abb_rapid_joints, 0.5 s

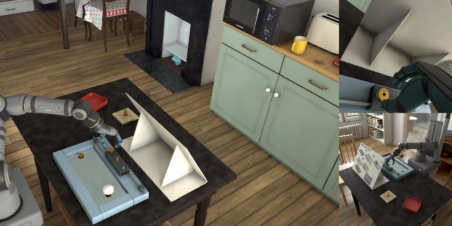R joints 106 -61 80 110 65 52 -9, 515 -2 845, -1 0 -100, 86 -51 0, 35, tips 13 16 105, 20 63 105, 6 63 105. Torso joints 372. Base. Camera 7 -1019 1851, 50 63 -59, 81 -58 8
MoveAbsJ [105.9,-61.4,80.3,110.0,65.4,52.2,-9.5], vmax, fine, tool0;
g_MoveTo 35.0;
Set_thumb [12.5,15.7,104.7];
Set_index [20.1,63.0,105.2];
Set_middle [5.6,63.5,105.1];
Set_torso [371.8];
Set_base [0.0,0.0,0.0];

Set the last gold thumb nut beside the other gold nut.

MoveAbsJ [105.9,-61.9,82.3,111.4,67.0,49.7,-10.0], vmax, fine, tool0;
g_MoveTo 35.7;
Set_thumb [12.6,15.5,104.8];
Set_index [20.4,63.1,105.1];
Set_middle [5.5,63.6,105.1];
